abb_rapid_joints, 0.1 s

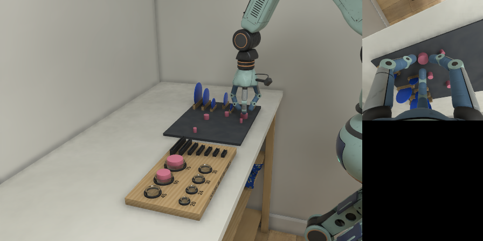R joints 15 25 120 5 27 -59, 379 -111 49, 0 0 -100, 77 64 0, 31, tips 0 -24 147, 20 12 147, -20 12 146. Torso joints 256. Base. Camera 122 1093 504, 36 -85 -38, -93 -38 -4
MoveAbsJ [15.2,24.6,120.3,4.7,26.7,-59.3], vmax, fine, tool0;
g_MoveTo 31.2;
Set_thumb [0.0,-23.9,146.8];
Set_index [20.1,12.1,146.8];
Set_middle [-20.4,11.7,146.5];
Set_torso [256.0];
Set_base [0.0,0.0,0.0];

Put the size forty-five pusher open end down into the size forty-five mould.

MoveAbsJ [15.0,26.3,120.3,5.0,25.0,-59.5], vmax, fine, tool0;
g_MoveTo 31.6;
Set_thumb [0.0,-24.0,147.0];
Set_index [20.3,12.4,147.0];
Set_middle [-20.7,11.9,146.6];
